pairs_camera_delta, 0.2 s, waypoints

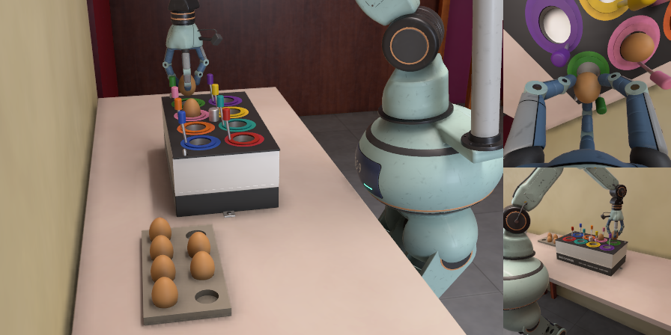R -165 -218 1606, 2 91 41, -79 26 -55, 38, tips 0 -27 147, 24 13 147, -23 13 147. Base. Camera 655, -1 -91 -41

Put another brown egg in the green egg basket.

position x=+0 y=+16 z=+6 grip=-14 thumb thumb_x=+0 thumb_y=+7 thumb_z=-2 index index_x=-9 index_y=-5 index_z=-3 middle middle_x=+7 middle_y=-5 middle_z=-3 | base forward=+0 left=+0 turn_left=+0.0
